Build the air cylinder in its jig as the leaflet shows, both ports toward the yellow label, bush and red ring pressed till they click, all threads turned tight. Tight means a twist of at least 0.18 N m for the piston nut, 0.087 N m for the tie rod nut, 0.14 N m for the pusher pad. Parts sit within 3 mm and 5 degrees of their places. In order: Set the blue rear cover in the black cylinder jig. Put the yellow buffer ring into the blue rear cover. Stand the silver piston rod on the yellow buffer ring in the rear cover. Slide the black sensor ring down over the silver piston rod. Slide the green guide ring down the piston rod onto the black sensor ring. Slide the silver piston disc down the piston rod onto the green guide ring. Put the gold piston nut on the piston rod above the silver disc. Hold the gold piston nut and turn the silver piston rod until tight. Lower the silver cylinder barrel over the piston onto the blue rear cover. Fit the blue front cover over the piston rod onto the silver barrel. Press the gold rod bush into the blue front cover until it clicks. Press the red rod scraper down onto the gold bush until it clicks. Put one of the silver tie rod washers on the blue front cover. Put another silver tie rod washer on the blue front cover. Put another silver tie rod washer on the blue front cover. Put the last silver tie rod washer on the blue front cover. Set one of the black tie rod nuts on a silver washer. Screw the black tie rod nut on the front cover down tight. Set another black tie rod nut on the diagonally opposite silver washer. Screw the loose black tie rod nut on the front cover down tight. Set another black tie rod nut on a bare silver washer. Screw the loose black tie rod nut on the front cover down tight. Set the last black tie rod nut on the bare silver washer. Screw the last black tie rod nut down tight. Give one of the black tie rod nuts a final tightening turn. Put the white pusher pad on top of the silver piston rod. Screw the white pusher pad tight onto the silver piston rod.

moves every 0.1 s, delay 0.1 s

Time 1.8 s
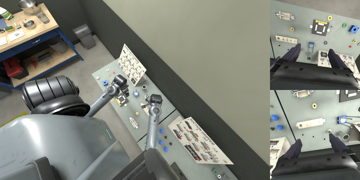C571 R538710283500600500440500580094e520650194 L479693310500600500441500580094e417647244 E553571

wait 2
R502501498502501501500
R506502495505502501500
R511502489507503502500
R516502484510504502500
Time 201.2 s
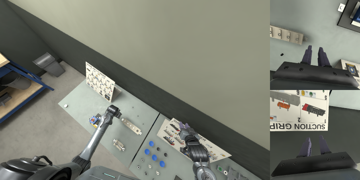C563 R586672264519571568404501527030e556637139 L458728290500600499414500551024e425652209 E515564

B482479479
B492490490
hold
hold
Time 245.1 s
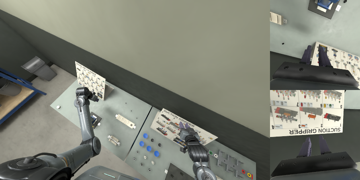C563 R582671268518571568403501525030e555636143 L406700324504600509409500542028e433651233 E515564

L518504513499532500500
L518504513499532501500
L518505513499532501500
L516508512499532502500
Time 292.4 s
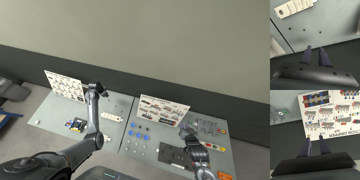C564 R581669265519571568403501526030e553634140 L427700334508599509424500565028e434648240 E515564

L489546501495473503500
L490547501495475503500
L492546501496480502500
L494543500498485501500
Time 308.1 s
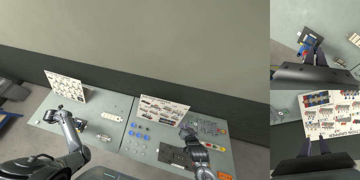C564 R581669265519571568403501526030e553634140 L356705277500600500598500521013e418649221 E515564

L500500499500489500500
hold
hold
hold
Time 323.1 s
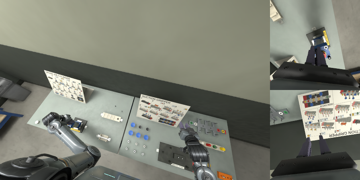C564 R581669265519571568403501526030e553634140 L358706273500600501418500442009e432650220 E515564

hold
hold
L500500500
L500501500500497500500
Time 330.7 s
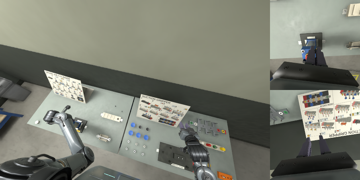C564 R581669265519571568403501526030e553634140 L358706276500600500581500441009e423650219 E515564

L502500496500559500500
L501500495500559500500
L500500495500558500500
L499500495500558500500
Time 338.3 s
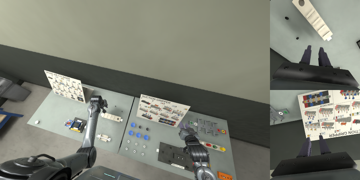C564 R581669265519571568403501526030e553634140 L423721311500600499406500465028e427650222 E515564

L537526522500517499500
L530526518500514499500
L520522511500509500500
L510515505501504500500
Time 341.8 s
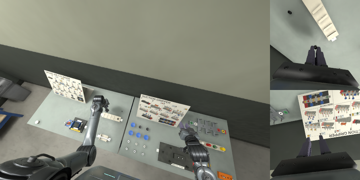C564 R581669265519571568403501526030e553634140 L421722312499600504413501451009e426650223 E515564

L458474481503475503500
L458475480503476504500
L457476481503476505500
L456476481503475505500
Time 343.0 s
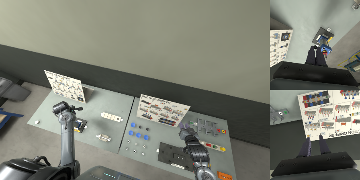C564 R581669265519571568403500526030e553634140 L363692286476597498509501400009e410646204 E515564

L459491479502475492500
L467498484505479487500
L478507488506484485500
L489518493504490489500
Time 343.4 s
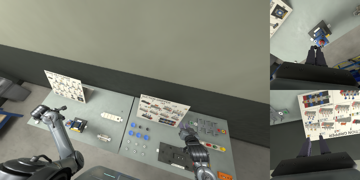C564 R581669265519571568403501526030e553634140 L347689278492600497543501410009e411648214 E515564

L496525497502496495500
L500526500
L501522500
L500512500
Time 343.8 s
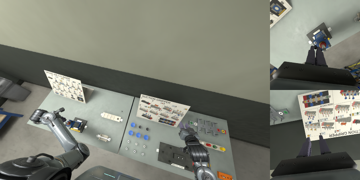C564 R581669265519571568403501526030e553634140 L345699277500600500548500412009e416649224 E515564

hold
hold
hold
L500504500
L501507500500501500500
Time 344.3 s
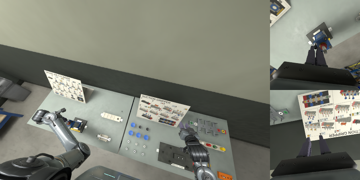C564 R581669265519571568403501526030e553634140 L345701276500600500548500412009e417649224 E515564

L501508501
L500507501
L500504500
L500502499
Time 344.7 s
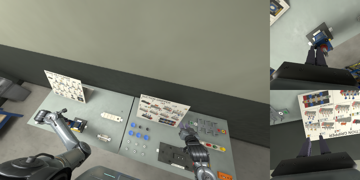C564 R581669265519571568403501526030e553634140 L345704277500600500547500412009e417649225 E515564

hold
hold
L500500502500525500500
L499500504500550500500
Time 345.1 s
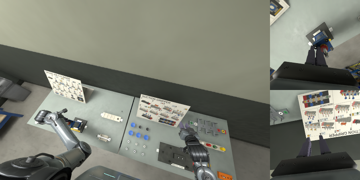C564 R581669265519571568403501526030e553634140 L345705277500600500543500410009e418649225 E515564

L500500504500558500500
L501500504500558500500
L502500504500558500500
L503500504500559500500
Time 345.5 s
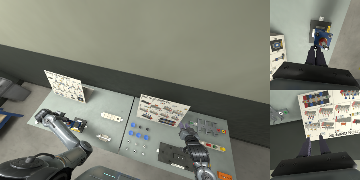C564 R581669265519571568403501526030e553634140 L345705279500600500458500409009e419649226 E515564

L503500503500559500500
L504500502500558500500
L504500501500558499500
L505500500500558499500
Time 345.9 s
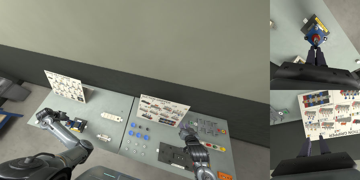C564 R581669265519571568403501526030e553634140 L346705280500600500403500477009e420649228 E515564

L505500499500558500500
L504500498500558500500
L503501497500558500500
L503500497500555500504
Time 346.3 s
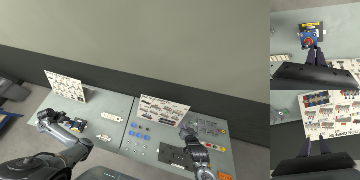C564 R581669265519571568403501526030e553634140 L348705279500600500421500562009e420649231 E515564

L502500498500534500500e495498507
L501500499500511500500
hold
hold
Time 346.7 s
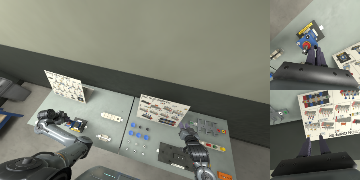C564 R581669265519571568403501526030e553634140 L349705279500600500453500588010e419649233 E515564

hold
L499500501500496500500
L499500503500475500500
L499500505500453500500
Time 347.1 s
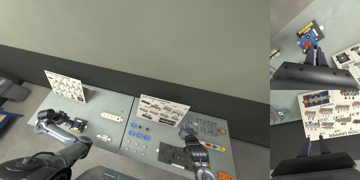C564 R581669265519571568403501526030e553634140 L349705279500600500446500584013e419649233 E515564

L498500504500443500500
L495500503500441500500
L494500501500442500500
L494500500500442500500
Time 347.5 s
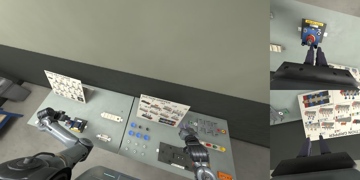C564 R581669265519571568403501526030e553634140 L347705281500600500401500514013e420649230 E515564

L495500499500442500500
L495500498500441500500
L495500496500441500500
L496500495499442500500
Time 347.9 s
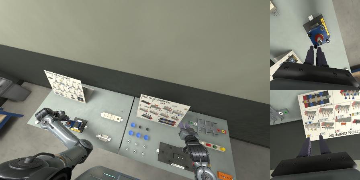C564 R581669265519571568403501526030e553634140 L345705280500600501427501431013e419649229 E515564

L497500495499442500500
L499500495500442500500
L502500494500442500500
L503500495500446500495
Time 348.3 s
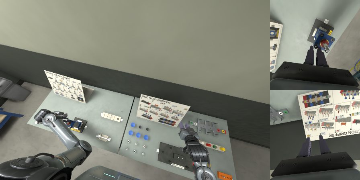C564 R581669265519571568403501526030e553634140 L344705278500600500508500400013e418649227 E515564

L502500498500467500500
L501500500500489500500
hold
L500500500500504500500
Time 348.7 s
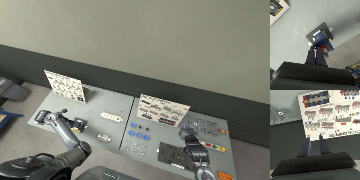C564 R581669265519571568403501526030e553634140 L345705277500600501547500412010e418649226 E515564

L499500502500525500500
L499500504500547500497
L500500504500557501500
L501500504500559501500
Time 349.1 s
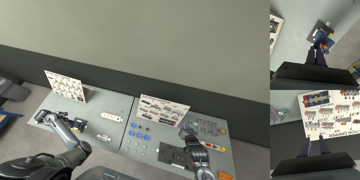C564 R581669265519571568403501526030e553634140 L344705278500600500501500400009e418649226 E515564

L502500504500559500500
L502500504500558500500
L504500503500558500500
L504500502500558500500
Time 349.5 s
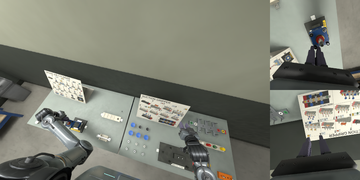C564 R581669265519571568403501526030e553634140 L345705279500600500422500437009e420649227 E515564

L504500501500558500500
L505500500500558500500
L505500499500558500500
L504500498499559500500
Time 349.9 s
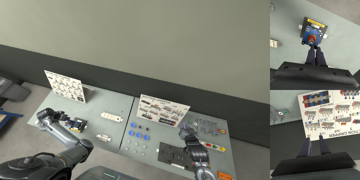C564 R581669265519571568403501526030e553634140 L347705280500600501402500521009e420649229 E515564

L504500497499559500500
L503500497500554500504
L502500498500533499500
L501500499500511499500
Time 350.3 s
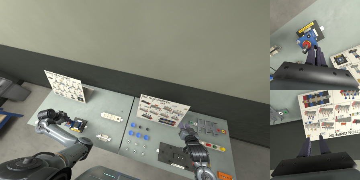C564 R581669265519571568403501526030e553634140 L349705279500600500449500586009e419649232 E515564

hold
L500500500500495500500
L499500503500475500500
L499500505500453500500
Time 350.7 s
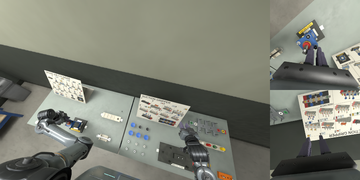C564 R581669265519571568403501526030e553634140 L349705279500600500446500584013e419649233 E515564

L498500505500443500500
L495500503500441500500
L494500501499441500500
L494500500499442500500
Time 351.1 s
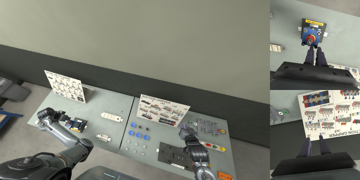C564 R581669265519571568403501526030e553634140 L347705281500600500401500514013e420649230 E515564

L494500499500442500500
L494500497500442501500
L495500496500442501500
L496500495500442500500
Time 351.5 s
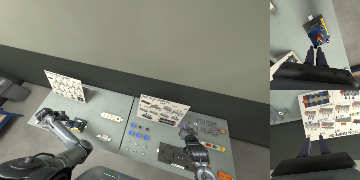C564 R581669265519571568403501526030e553634140 L345705280500600500427500432013e419649228 E515564

L498500495500442500500
L499500494500442500500
L501500494500441500500
L503500496500445500495
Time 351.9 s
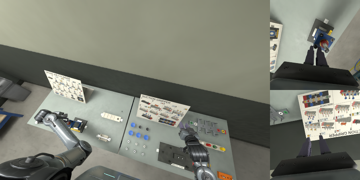C564 R581669265519571568403501526030e553634140 L344705277500600500508500400013e418649227 E515564

L503500498500467500500
L501500499500489500500
hold
hold
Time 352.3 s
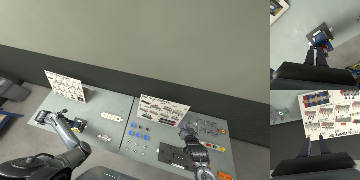C564 R581669265519571568403501526030e553634140 L345705276500600500548500412012e418649226 E515564

hold
L500500500500505500500
L500500502500525500497
L499500504500547500500
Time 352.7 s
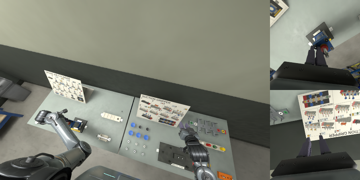C564 R581669265519571568403501526030e553634140 L345706277500600500540500408009e418649226 E515564

L500500504500557500500
L501500504500558500500
L502500504500558500500
L503500504500559500500
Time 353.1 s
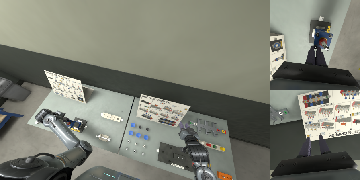C564 R581669265519571568403501526030e553634140 L345706279500600500457500410009e419649227 E515564

L504500503500558500500
L504500502500558500500
L505500501500558500500
L505500500500558500500
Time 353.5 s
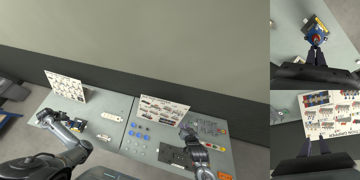C564 R581669265519571568403501526030e553634140 L346706280500600500403500477009e420649228 E515564

L505500499500558500500
L504500498500559500500e496499510
L504500497499559500500e494499511
L503500497499554500500e496499508
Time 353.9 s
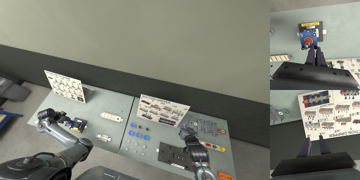C564 R581669265519571568403501526030e553634140 L348706279500600500422500562009e420649230 E515564

L502500498500533499500
L501500499500511499500
hold
hold
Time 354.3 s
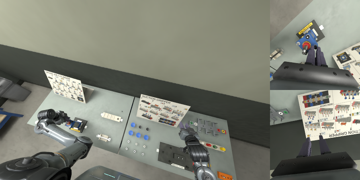C564 R581669265519571568403501526030e553634140 L349705279500600500453500588009e419649233 E515564

L500500500500500500504
hold
hold
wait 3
L500500501500486500500
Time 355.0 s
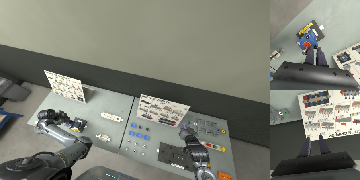C564 R581669265519571568403501526030e553634140 L349705279500600500453500588013e419649233 E515564

L499500504500462500500
L498500505500447500500
L496500504500442500500
L495500502500442500500
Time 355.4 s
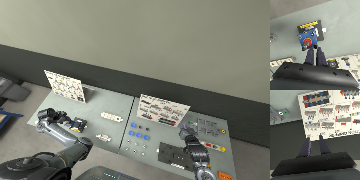C564 R581669265519571568403501526030e553634140 L348705280500600500417500556013e419649231 E515564

L495500501500442500500
L494500499500442500500
L494500498500442500500
L495500497499442500500
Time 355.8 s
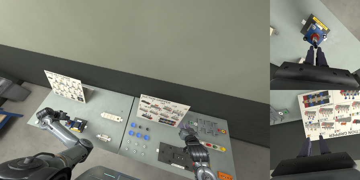C564 R581669265519571568403501526030e553634140 L346705281501600500405501470013e419649229 E515564

L496500496499442500500
L497500495500441501500
L498500494500441501500
L500500494500442500500
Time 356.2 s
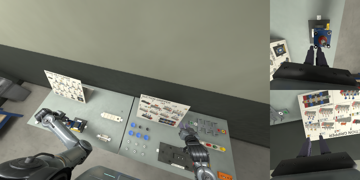C564 R581669265519571568403501526030e553634140 L344705279500600500464500407013e419649227 E515564

L502500495500442500500
L503500497500455500495
L502500498500479500500
hold
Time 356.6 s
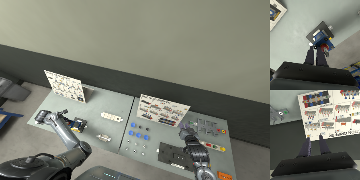C564 R581669265519571568403501526030e553634140 L345706277500600500543500410013e418649226 E515564

hold
hold
hold
L500500501500513500500
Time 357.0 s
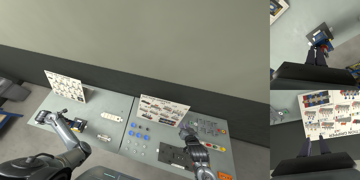C564 R581669265519571568403501526030e553634140 L345705277500600500547500412009e418649226 E515564

L499500503500537500497
L500500504500554500500
L501500505500559500500
L502500504500558500500
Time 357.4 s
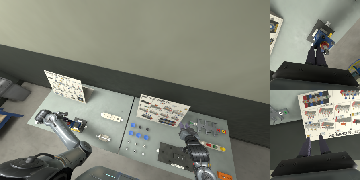C564 R581669265519571568403501526030e553634140 L344705278500600500501500400009e419649226 E515564

L502500504500558500500
L503500503500558500500
L504500503500558500500
L505500502500559500500
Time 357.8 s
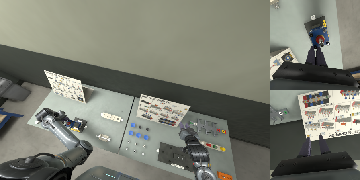C564 R581669265519571568403501526030e553634140 L345705279500600500422500437009e420649227 E515564

L505500501500559499500
L505500500500558499500
L505500498500558500500
L504500497500558500500
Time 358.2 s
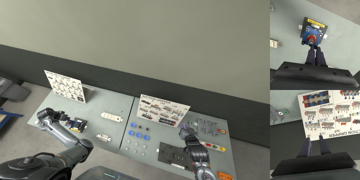C564 R581669265519571568403501526030e553634140 L347706280500600500402500522009e420649230 E515564

L503500497500558500500
L502500497500545500504
L501500498500521500500
hold
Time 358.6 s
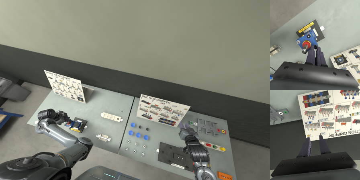C564 R581669265519571568403501526030e553634140 L349706279500600500449500586009e419649232 E515564

hold
hold
hold
L500500502500487500500
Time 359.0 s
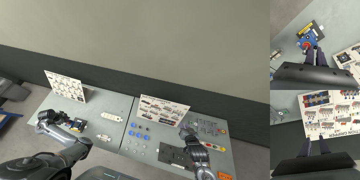C564 R581669265519571568403501526030e553634140 L349706279500600500453500588013e419649232 E515564

L500500505500463500500
L498500505500447500500
L496500503500442500500
L494500502500441500500
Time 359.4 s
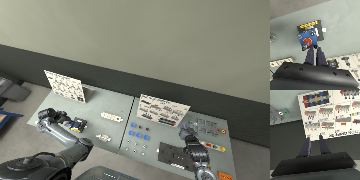C564 R581669265519571568403501526030e553634140 L349706280500600500417500556013e420649230 E515564

L494500501500441500500
L494500499500442500500
L494500498500442500500
L495500497500442500500
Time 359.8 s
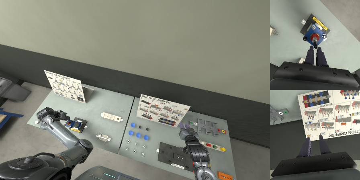C564 R581669265519571568403501526030e553634140 L346706280500600500405500470013e420649229 E515564

L496500496500442500500
L497500495500442500500
L498500494500442500500
L500500494500441500500
